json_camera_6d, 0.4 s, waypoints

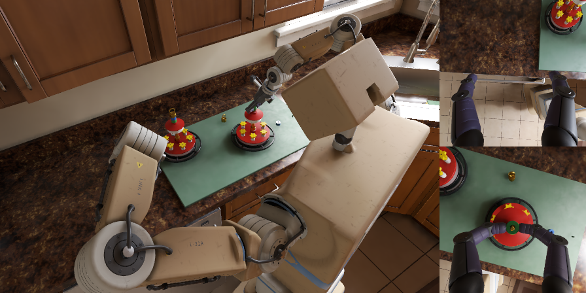R 141 -157 1206, -28 40 87, 72 -51 47, 16, tips 0 -17 129, 0 15 131. L -237 102 798, -24 36 90, 81 -44 39, 126, tips 0 75 146, 0 -74 147. Base. Camera 917, -4 -71 -70
{"right": {"position": [0.141, -0.157, 1.206], "rotation": [-0.633, -0.761, 0.140, 0.721, -0.513, 0.466], "gripper": 0.016, "thumb": [0.000, -0.017, 0.129], "index": [0.000, 0.015, 0.131]}, "left": {"position": [-0.237, 0.102, 0.798], "rotation": [-0.536, -0.822, 0.192, 0.810, -0.437, 0.391], "gripper": 0.126, "thumb": [0.000, 0.075, 0.146], "index": [0.000, -0.074, 0.147]}, "base": [0.000, 0.000, 0.000]}

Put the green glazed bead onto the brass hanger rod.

{"right": {"position": [0.141, -0.152, 1.211], "rotation": [-0.633, -0.762, 0.140, 0.721, -0.513, 0.467], "gripper": 0.001, "thumb": [0.000, -0.012, 0.127], "index": [0.000, 0.006, 0.126]}, "left": {"position": [-0.237, 0.102, 0.798], "rotation": [-0.535, -0.823, 0.192, 0.810, -0.436, 0.391], "gripper": 0.126, "thumb": [0.000, 0.075, 0.146], "index": [0.000, -0.074, 0.147]}, "base": [0.000, 0.000, 0.000]}
